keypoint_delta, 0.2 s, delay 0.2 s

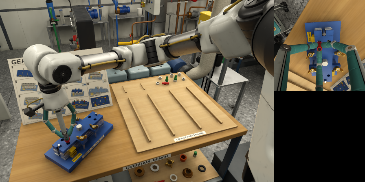R -247 516 477, 0 100 2, -45 -2 89, 8, tips 0 -10 199, 9 5 199, -9 5 200. Base. Camera 1483, 0 56 83, 100 -1 0

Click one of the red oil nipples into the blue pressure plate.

R500510499497499508504500493t500509497i487493495m514492494 B500500500
